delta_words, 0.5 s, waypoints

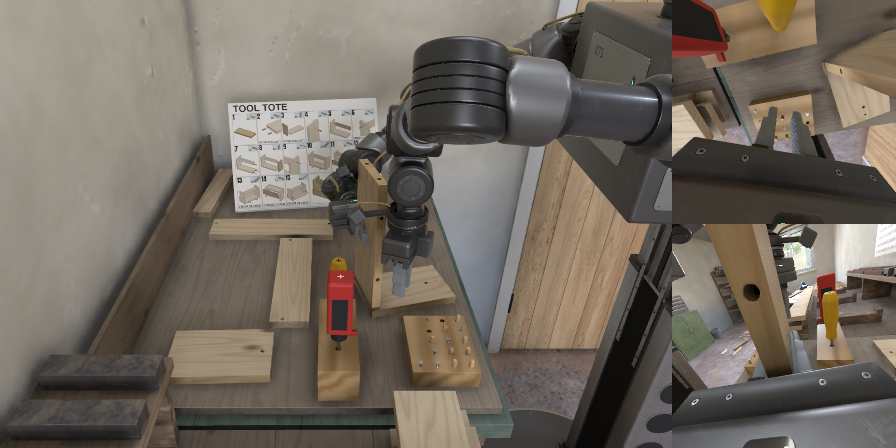R 73 556 900, 27 -1 -96, -96 0 -27, 18. L 121 566 750, 0 100 0, 41 0 91, 20. Base. Camera 741, 0 51 86, 100 -1 0

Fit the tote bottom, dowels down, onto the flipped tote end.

R down 6 tipaway 0 close 18 L right 0 B500500500
